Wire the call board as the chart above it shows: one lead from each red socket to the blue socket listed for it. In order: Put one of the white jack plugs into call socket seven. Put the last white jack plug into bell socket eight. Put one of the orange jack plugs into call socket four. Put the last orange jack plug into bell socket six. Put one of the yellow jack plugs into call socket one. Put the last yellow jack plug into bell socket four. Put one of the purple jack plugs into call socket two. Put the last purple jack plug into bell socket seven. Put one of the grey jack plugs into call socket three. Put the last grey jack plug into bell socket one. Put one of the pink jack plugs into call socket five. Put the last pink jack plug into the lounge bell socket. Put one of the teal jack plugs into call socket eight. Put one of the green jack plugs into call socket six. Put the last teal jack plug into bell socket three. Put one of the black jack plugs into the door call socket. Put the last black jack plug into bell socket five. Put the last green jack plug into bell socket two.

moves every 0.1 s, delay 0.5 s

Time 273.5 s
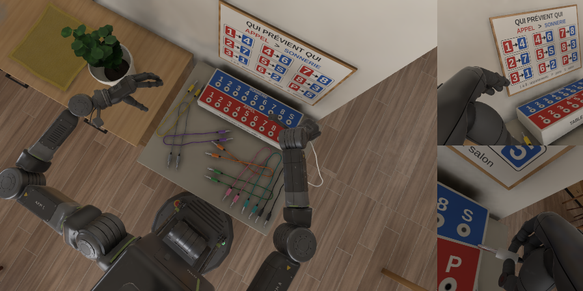C581 R578736299514598486572500569002t518535606i518558608m506546562r490544555l478542550e554688208 L440707326571571501446555437096t515512623i521394624m504394625r487393622l472396602e347693249

R485491503496484491500
R485491503497484491500
R485492502497484491500
R485493502497484491500
R484493502498484491500
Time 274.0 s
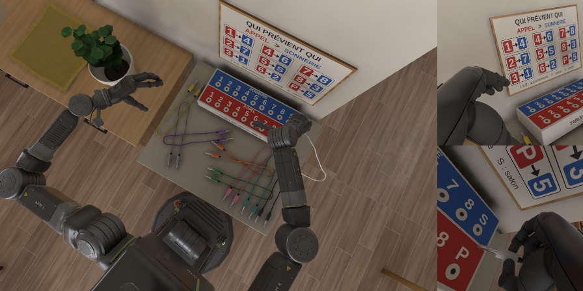C581 R571731301534592482547500588002t518535606i518558608m506546562r490544555l478542550e554684209 L440707326571571501446555437096t515512623i521394624m504394625r487393622l472396602e347693249

R484494502499484491500
R484495502500484490500e504494497
R485495502500484490500
R484495502500483490500
R484497502501483491500
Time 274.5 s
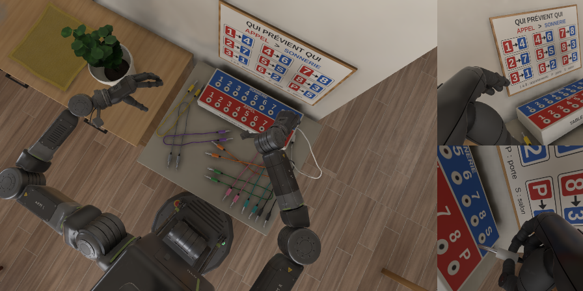C581 R564726303554584490519500598002t518535606i518558608m506546562r490544555l478542550e555683208 L440707326571571501446555437096t515512623i521394624m504394625r487393622l472396602e347693249

R485498502502484491500
R485500502503484491500
R484502501503483490500
R486505501504483491500
R488508501504484491500
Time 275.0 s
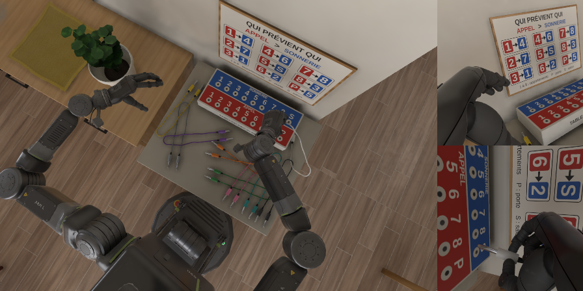C581 R555723306569572508488500599002t518535606i518558608m506546562r490544555l478542550e558681206 L440707326571571501446555437096t515512623i521394624m504394625r487393622l472396602e347692249

R492513499505484492500
R496515498505484492500
R500514498505485493500t502512494i503488493l500500501e509510489
R501513498505487494500t501511495i502489494e507510490
R501510497504490495500
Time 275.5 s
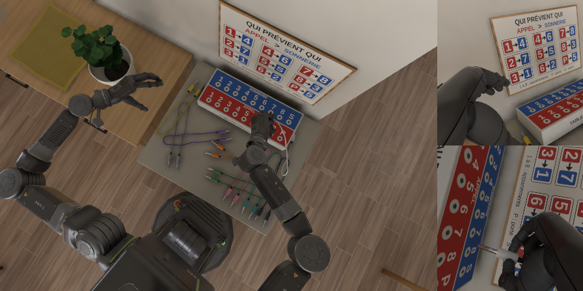C581 R547724308574558534458500591002t518535606i518558608m506546562r490544555l478542550e561682203 L440707326571571501446555437096t515512623i521394624m504394625r487393622l472396602e347692249

R500507498503492497500t502511494
R501504498502496498500
hold
R500499499
hold
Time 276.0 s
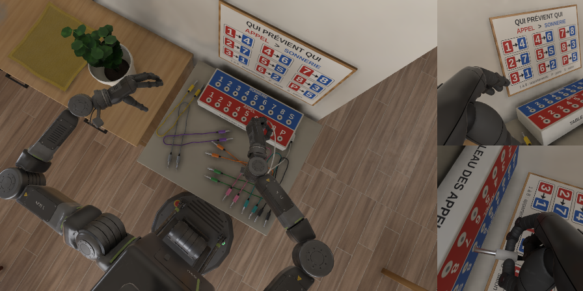C581 R545731309569543559435500576002t517535606i523557608m506546562r490544556l478542551e566688197 L440707326571571501446555437096t515512623i521394624m504394625r487393622l472396602e347693249

hold
R500500500497500503500
R500501501494500508500
R500502501494500508500
R500505499497500504500
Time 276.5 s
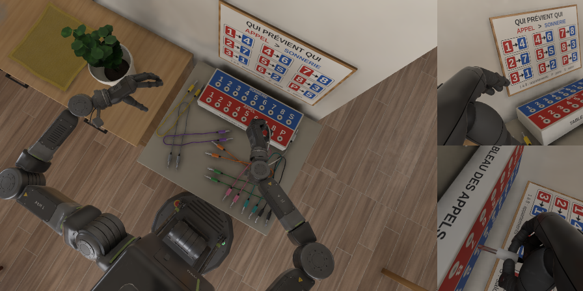C581 R545733308566539565430500571002t518535606i518557608m506546562r490544556l478542551e567691195 L440707326571571501446555437096t515512623i521394624m504394625r487393622l472396602e347692249

R501507499
R501507498
R501505498
hold
hold
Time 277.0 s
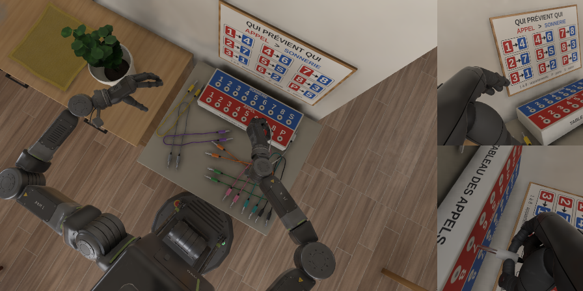C581 R544734309562548562430499571002t518535606i518557608m506546562r490544556l478542551e567688196 L440707326571571501446555437096t515512623i521394624m504394625r487393622l472396602e347692249

R500499499
R500502499
R500506499
R501508499
R501508498
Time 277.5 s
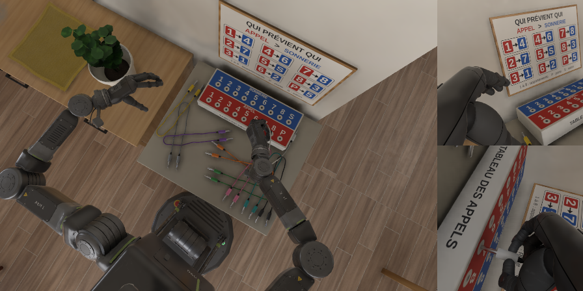C581 R545738309562549561430499571002t518535606i518557608m506546562r490544556l478542551e567690196 L440707326571571501446555437096t515512623i521394624m504394625r487393622l472396602e347692249

R501510498t503514493i503487492
R502512498t503516492i503485491
R503511498t504518490i504483489
R503514497t504520488i504481487
R503516497t505522486i505479485
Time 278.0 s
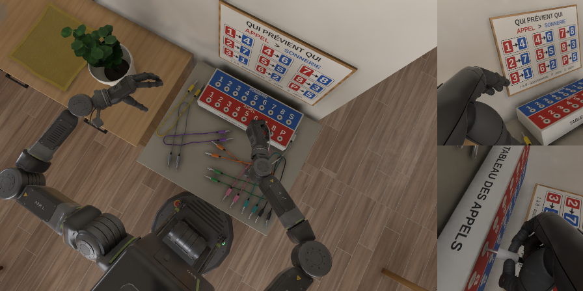C581 R545739309562549562430499571002t517535606i518557608m506546562r490544556l478542551e566692196 L440707326571571501446555437096t515512623i521394624m504394625r487393622l472396602e347692249

R503518497t504523486i505478484
R503514497
hold
hold
R502504498
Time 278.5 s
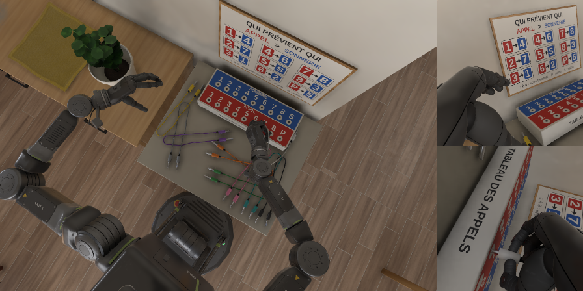C581 R545742308562548562430498571001t517535605i518558607m506546562r490544556l478542551e566694195 L439706326571571501446556437096t515512623i521394624m504394625r487393622l472396602e347692249

R501500499t503517490i504482489e500493504
R500499499t501506497i501493497e500493504
Rt500499500i500501500e499497502
R501500499
Rt500498500i500501500
Rt500498500i500501500
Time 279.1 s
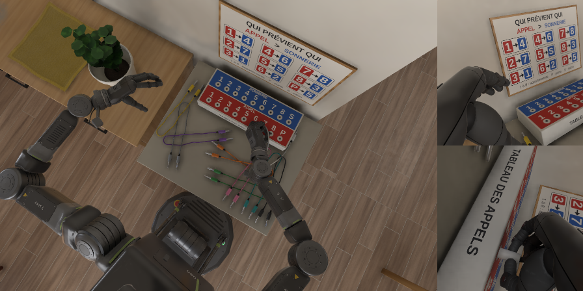C581 R545744308562549562430498571001t516536605i518558608m506546562r490544556l478542551e565696195 L439706326571571501446556437096t515512623i521394624m504394625r487393622l472396602e346692249

Rt499494500i499505500m500499502r500499501l500499501
Rt500494500i499506499m500498506r500497503l500500503
Rt501497501m500498507r500499503l501499504
Ri500501500m500499507r500498506l501498506
R500498498m500500506r500499505
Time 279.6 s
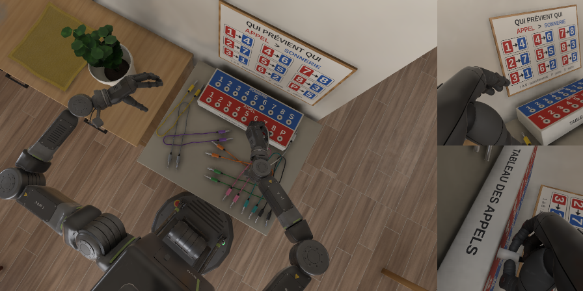C581 R545744308562549561430499571004t517534606i518560608m506546562r490544556l478542551e566694196 L440706326571571501446555437096t515512623i521394624m504394625r487393622l472396602e347693249

R497494496r500499503l500500502
R494489493m500500503r500500502l500500502
R490486490r500500502
R489485488r500500502l501499502
R491486489r500500502
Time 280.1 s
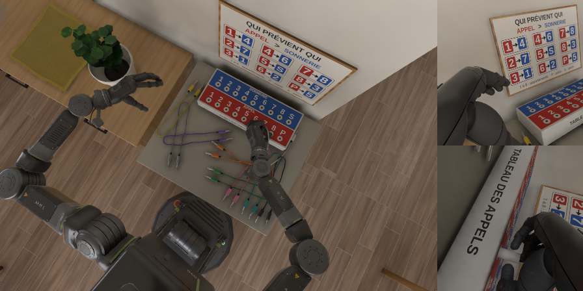C581 R545745308562549561430499571012t517528606i517566607m506543569r490542559l478541554e566694196 L440707326571571501446555437096t515512623i521394624m504394625r487393622l472396602e347693249

R493489492
R497494495
R499497498
hold
hold
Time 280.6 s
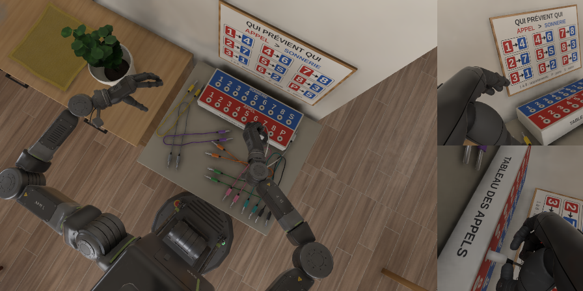C581 R541739305562549561430499571011t517529607i518565608m506543574r490540565l478539559e568692194 L440707326571571501446555437096t515512623i521394624m504394625r487393622l472396602e347693249

R497490493500501501500
R494481486499503501500
R496480484497509504500
R500485485494515507500
R503487488493520509500e494488510
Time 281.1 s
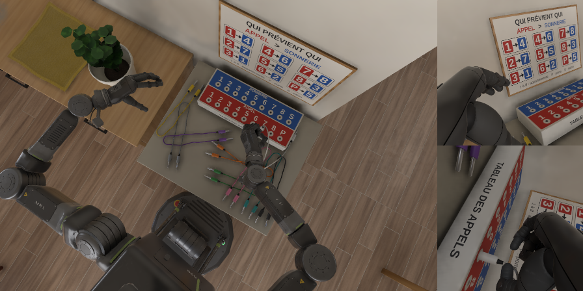C581 R539736303562549561430499571011t517529607i518565608m506543574r490540566l479539560e568690193 L440707326571571501446555437096t515512623i521394624m504394625r487393622l472396602e347693249

R505489490494522510500t500497500i500503500e492489512
R507492490495522511500t499491501i499508500
R509493489495522512500t498488501i498513501
R511494489496523512500t497484509i498516509
R512494490498523512500t498485514i498517517
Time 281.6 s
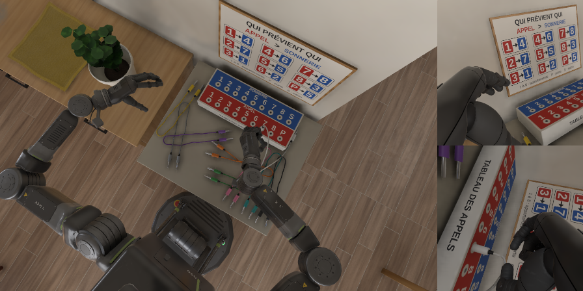C581 R538729296567557548442499582011t517529607i518565608m506543574r490540566l479539560e569685193 L440706326571571501446555437096t515512623i521394624m504394625r487393622l472396602e347693249

R512496490499522512500t501482515i499517514
R513497490500522512500t502482509i500514507e497500503
R514498490501522512500t502483502i501513500
R514498490502522512500t499490498i501509498
R514500490503522512500t498495498
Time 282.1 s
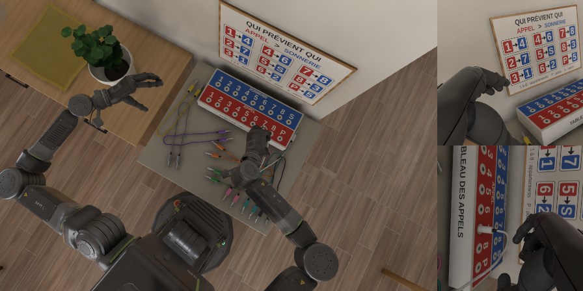C581 R542726289565575514481499598034t515514613i515582615m506543574r490540566l479539560e566683198 L440706326571571501446555437096t515512623i521394624m504394625r487393622l472396602e347693249

R515499491504522511500
R515501490505522511500i500503499
R515501490506522511500t500499500
R515502490507522510500e504505495
R515503490507522509500
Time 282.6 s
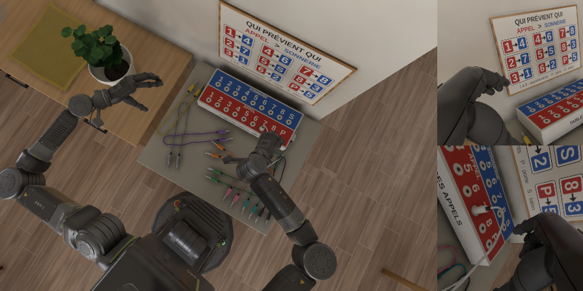C581 R549726284547588491522498597069t516490623i515603624m506543574r490540566l479539560e565684198 L440707326571571501446555437096t515512623i521394624m504394625r487393622l472396602e347692249

R515503490508522508500
R515503490509522508500
R514505490510522507500
R514505490511522506500
R513506491511522505500
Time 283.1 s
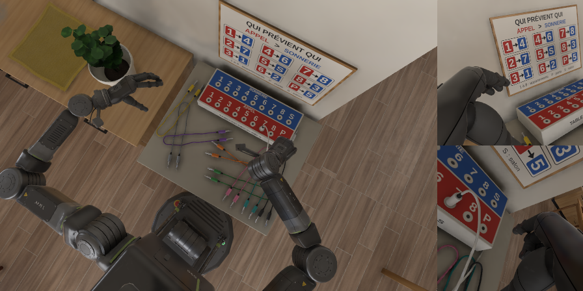C581 R555727279525596486557497582071t515487623i515604624m506543574r490540566l479539560e567688196 L440707326571571501446555437096t515512623i521394624m504394625r487393622l472396602e347693249

R514507491511522505500
R513508492512522504500e501511493
R512509492512522502500e500510494
R511509492512522501500
R510510493512522500500
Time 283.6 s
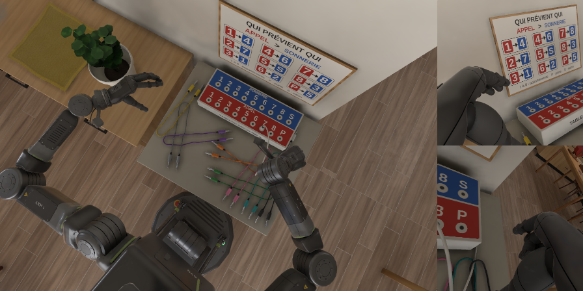C581 R563730275506600499588495548072t515487623i515605624m506543574r490540566l479539560e569694191 L440707326571571501446555437096t515512623i521394624m504394625r487393622l472396602e347693249

R509511494512522499500
R508512495512522498500
R508513496512522497500
R506514497511522496500
R504513499510520496500e488511508
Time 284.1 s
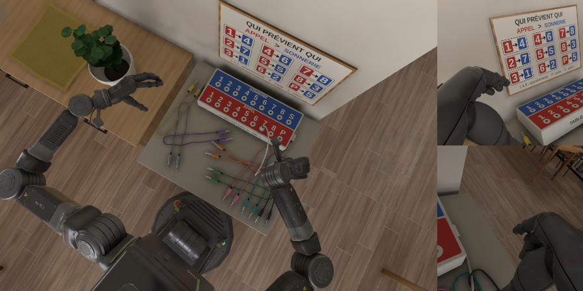C581 R569735272504598520600494507072t515488623i515605624m506543574r490540566l479539560e570701187 L440707326571571501446555437096t515512623i521394624m504394625r487393622l472396602e347693249

R503511500509517496500e489508509
R502509500507514496500
R501507500505510497500
R501503499503506498500
hold
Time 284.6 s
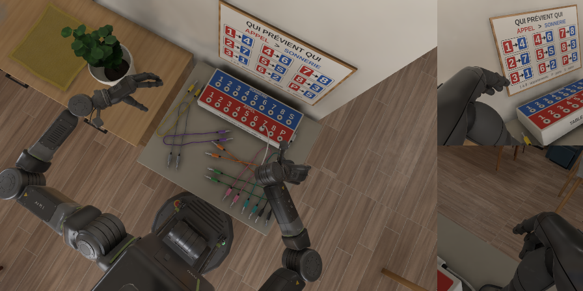C581 R573742270520591536594493465072t515488623i515605624m506543574r490540566l479539560e565710188 L440707326571571501446555437096t515512623i521394624m504394625r487393622l472396602e347693249

hold
hold
R501504501
R503509502
R504513503
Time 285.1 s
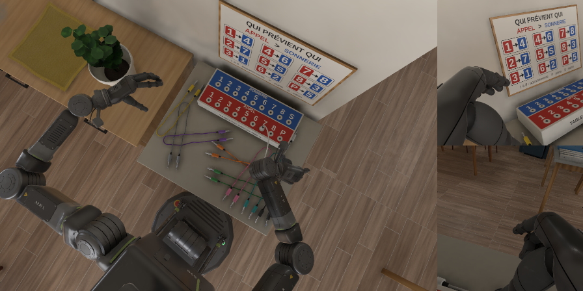C581 R575746271533586539584492447072t515488623i515605624m506543574r490540566l479539560e560713191 L440707326571571501446555437096t515512623i521394624m504394625r487393622l472396602e347693249

R505514504
R505516505
R505517504
R504515503
R504512501
R507507498
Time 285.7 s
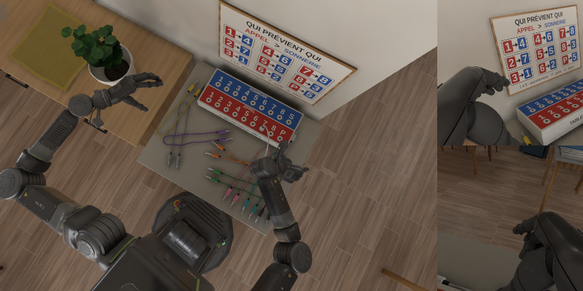C581 R576750272532586539585492447072t515488623i515605624m506543574r490540566l479539560e559714191 L440707326571571501446555437096t515512623i521394624m504394625r487393622l472396602e347693249

R510503496e505497497
R513500500
R514499506
R512499511
R510499512
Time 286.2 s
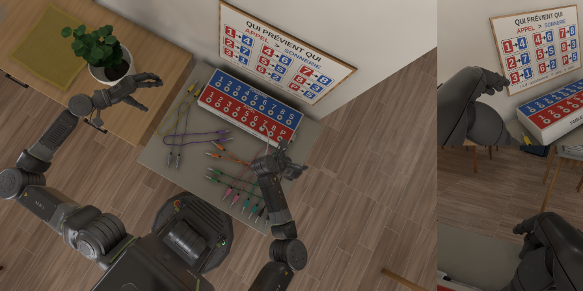C581 R578758274532586539585492447072t515488623i515605624m506543574r490540566l479539560e557717192 L440707326571571501446555437096t515512623i521394624m504394625r487393622l472396602e347693249

R510499513
R510498514
R510498514
R510499513
R510499513
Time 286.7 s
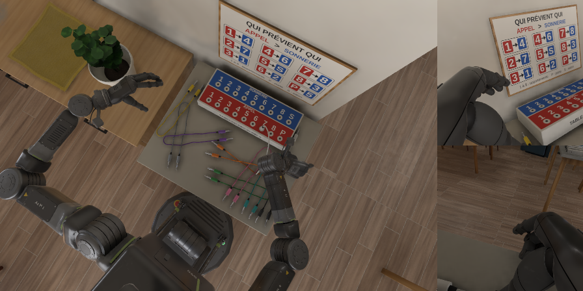C581 R584759277532586539585492447072t515488623i515605624m506543574r490540566l479539560e557715193 L440707326571571501446555437096t515512623i521394624m504394625r487393622l472396602e347693249

R510499512
R512499509
R513498505500500500500e494488510
R513499500e500491505
R513498496
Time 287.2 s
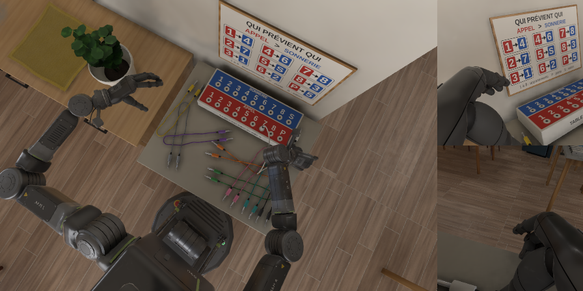C581 R590759285532586539585492447072t515488623i515605624m506543574r490540566l479539560e552711201 L440707326571571501446555437096t515512623i521394624m504394625r487393622l472396602e347693249

R511500494
R509498495
R504496497
R500493498501499501500t500508502i500497501
R497491498t500514501i500492501
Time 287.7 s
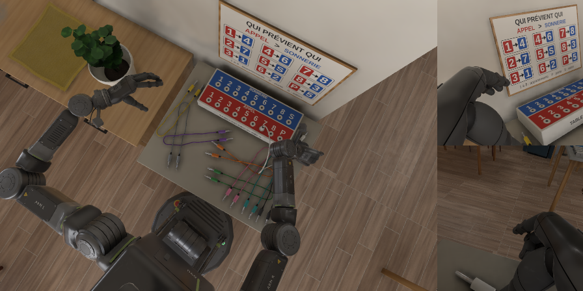C581 R596759289532586539585492447072t515487623i515605624m506543574r490540566l479539560e548706206 L440707326571571501446555437096t515512623i521394624m504394625r487393622l472396602e347693249

R495491497501499501500t500515500i500488501
R491491498501499502500t500512495i500490500
R489493497501499502500t500511489i500494498
R487496497501499502500t501512484i500493490
R486498496501499502500t501510487i500489482
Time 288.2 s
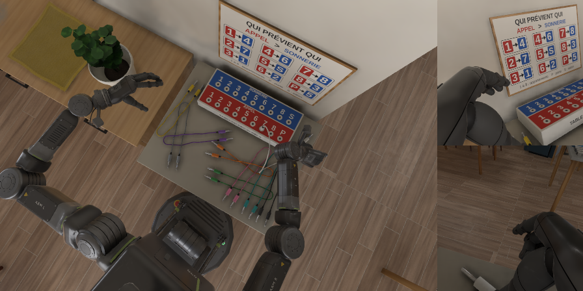C581 R599757288531586540585493448070t515489623i515604624m506543574r490540566l479539560e551706204 L440707326571571501446555437096t515512623i521394624m504394625r487393622l472396602e347693249

R486499496t501511492i501490484
R487499496501499501500t501510497i501491491
R488500497501499502500t501511499i501490498
R491501497i501489500
R493501498500499501500t500501499i501496498m500500499r500500499l500500499
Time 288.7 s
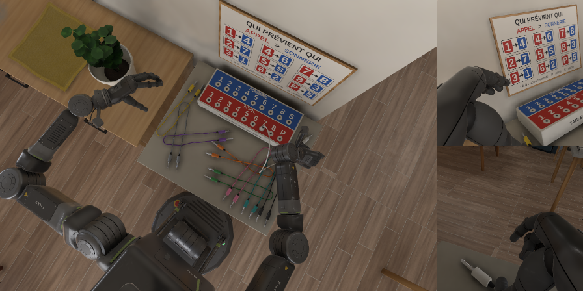C581 R593754286528587542586497449035t516514611i515584620m506543574r490540566l479539560e555707201 L440707326571571501446555437096t515512623i521394624m504394625r487393622l472396602e347693249

R495500498t499493500i500499500m499500500r500500501l501500500
R497500499t500498501i500498501l501500500
R499499499t500501501i500497501r500500501
hold
Rt500502499i500497499m501500500
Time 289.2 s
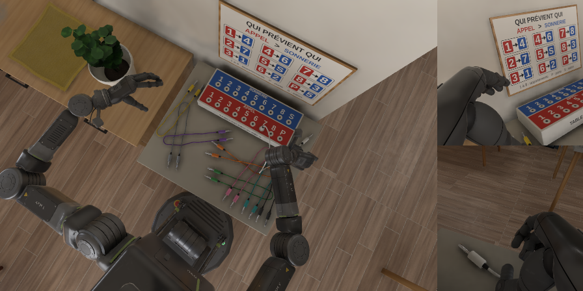C581 R586754285525587543587499451012t517528606i517568608m506543574r490540566l479539560e556709198 L440707326571571501446555437096t515512623i521394624m504394625r487393622l472396602e347693249

R501500500501501500500t501510496i502489495m501500498r500500497l500500498
R505502507501505500500t500501500i500499500m500501500r500500499l499500500
R508504514500509500500t501506498i501495498m500500499r500500498l500500499
R508504515500509500500t500497502i499505503m500500502r500500501l500500501e472483531
R507505512500508500500m500500501e470481529
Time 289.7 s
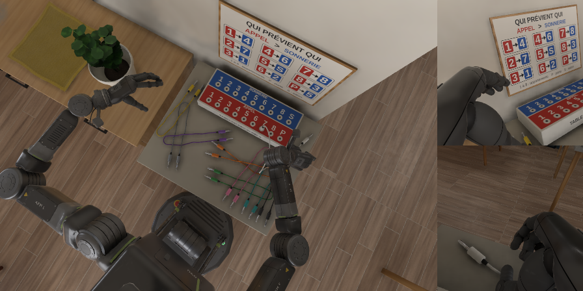C581 R585754285525587543587499451013t517527607i517566608m506543574r490540566l479539560e556710198 L440707326571571501446555437096t515512623i521394624m504394625r487393622l472396602e347693249

R507504510500506500500i499505502e464480529
R505503507500505500500
Rt500499500
Re485494508
hold
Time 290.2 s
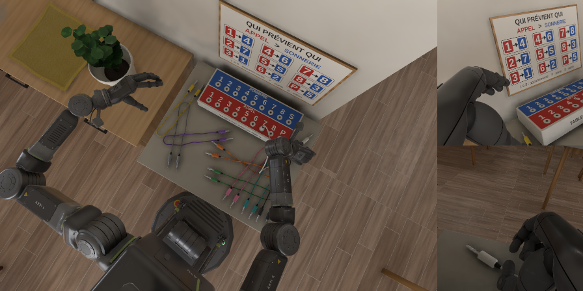C581 R588757290529587540581500442006t518532605i518562607m506543574r490540565l479539559e548706207 L440707326571571501446555437096t515512623i521394624m504394625r487393622l472396602e347693249

hold
hold
hold
R501501501501497500500e517509491
R502502501502493499500e533516481
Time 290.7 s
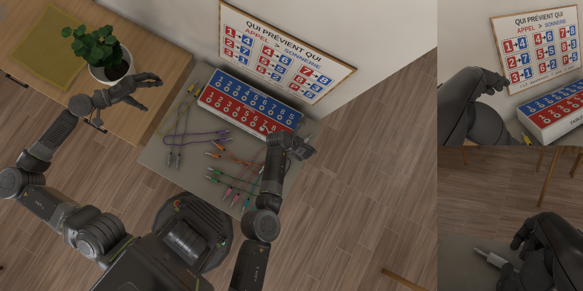C581 R590758293532587538578500437010t518529606i517565608m506544574r490540566l479539560e531698218 L440707326571571501446555437096t515512623i521394624m504394625r487393622l472396602e347693249

R505504501502490499500
R504504502502489499500
R502507503502492499500e511504492
R501508502501496499500e501501499
R501510501
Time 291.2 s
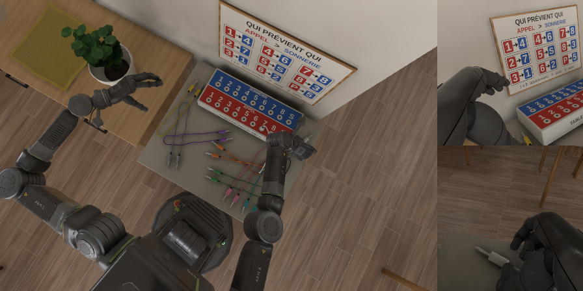C581 R590758294531587539579500438011t518529606i517565608m506544574r490540566l479539560e533699217 L440707326571571501446555437096t515512623i521394624m504394625r487393622l472396602e347693249

R500512500
R500507499
hold
Rt499504500i500495500
R500503498500500501500
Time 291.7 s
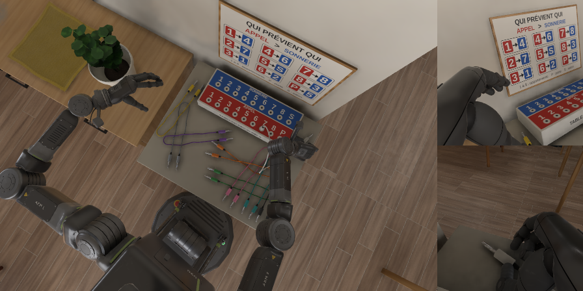C581 R592762296527585546587500450011t518529606i517565608m506544574r490540566l479539560e543704210 L440707326571571501446555437096t515512623i521394624m504394625r487393622l472396602e347693249

hold
Rt500503500i501495500
hold
Rt500501499i501497499
Rt501511494i502489493m500500497r500500498l500500498
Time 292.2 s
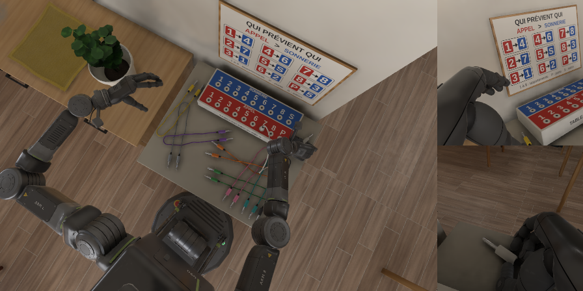C581 R591764296527585546587499451008t518531606i518563608m506543574r490540566l479539560e540704212 L440706326571571501446555437096t515512623i521394624m504394625r487393622l472396602e347693249

Rt502520488i504482487r500500497l501500497
R500503499t503523486i505478485m500500497
Rt503522488m500500497r500500497l501501497
Ri505479486m500500497r500500497
Rm500500497r500500497l500500498
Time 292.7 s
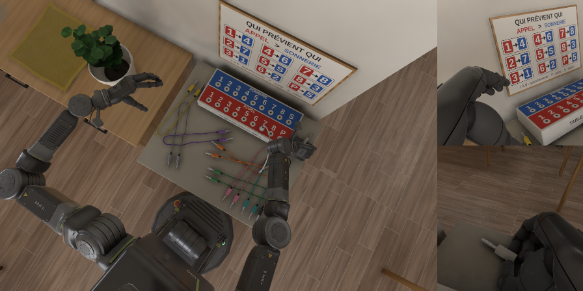C581 R592764296527585546587500451004t518533606i519559607m506543574r490540566l479539560e541704212 L440707326571571501446555437096t515512623i521394624m504394625r487393622l472396602e347693249

Rt503521487m500500497r500500497l500500498
hold
Ri505478485m500500497r500501497l500501498
hold
hold
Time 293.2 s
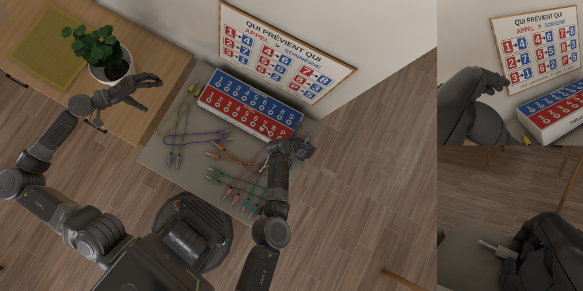C581 R592764296527585546587499451000t518536604i518558607m506544569r490540561l479540555e540704212 L440706326571571501446556437096t515512623i521394624m504394625r487393622l472396602e347693249

Rm500501498r500501499l500501499
hold
R500501500500498501500
R500497500498494502500r499501499l500501499
R501492500495489503500
R502486500493486503500t503520487i505479485r499501499
R501482500492483503500t503516490i504482488m500501499r500501499l500500499
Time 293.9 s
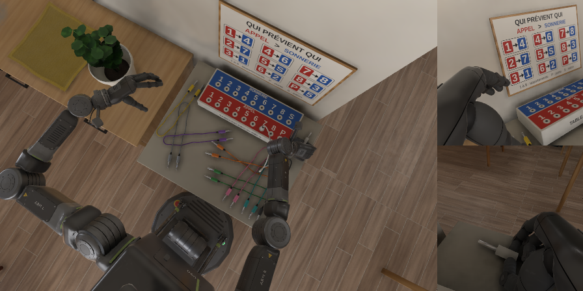C581 R592764296527585546587499450000t518537604i518559607m506544564r490541557l478541552e540704212 L440706326571571501446556437096t515512623i521394624m504394625r487393622l472396602e347693249

R500481501491481503500t502512494i503486492m500501498r500501498
R500479502490480503500t501508496i502489494r500501499
R499480503490480502500
R499480503490480501500m500500501
R499481502490480501500
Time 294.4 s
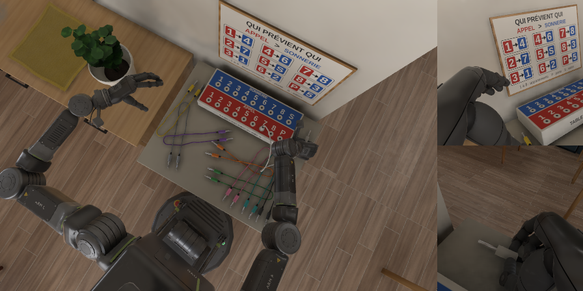C581 R591761296516589542594499466000t517536604i518558607m506545563r490543556l478542551e548704208 L440707326571571501446555437096t515512623i521394624m504394625r487393622l472396602e346693249

R498480503490479500500
R497481504490480499500
R497480504490480498500
R496481504490480498500
R496481504490480497500
